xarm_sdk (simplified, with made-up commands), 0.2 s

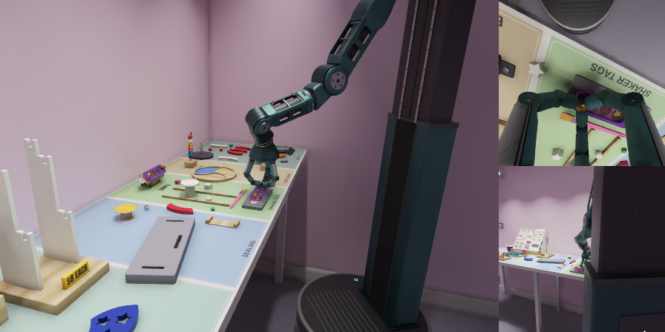R 447 13 28, 0 0 -100, 52 85 0, 11, tips 0 -14 136, 11 7 136, -12 7 136. Base. Camera 710 1043 428, -20 -93 -30, -98 20 3
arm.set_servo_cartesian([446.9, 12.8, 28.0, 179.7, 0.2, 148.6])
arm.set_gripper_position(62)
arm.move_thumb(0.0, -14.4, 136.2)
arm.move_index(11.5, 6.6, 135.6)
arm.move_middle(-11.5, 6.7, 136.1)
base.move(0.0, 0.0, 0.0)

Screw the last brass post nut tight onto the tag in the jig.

arm.set_servo_cartesian([445.8, 12.8, 27.7, 179.7, 0.1, 120.6])
arm.set_gripper_position(0)
arm.move_thumb(0.0, -10.6, 134.5)
arm.move_index(7.8, 4.6, 133.3)
arm.move_middle(-7.8, 4.8, 133.5)
